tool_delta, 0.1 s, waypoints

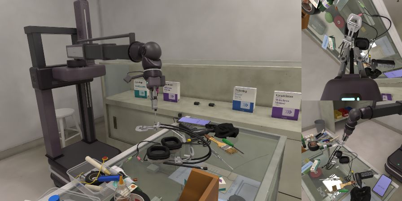R 6 206 689, 2 94 -33, -21 33 92, 9. Camera 396, -1 26 97, 100 3 0

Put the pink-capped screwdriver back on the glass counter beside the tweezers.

R500500501499500501491
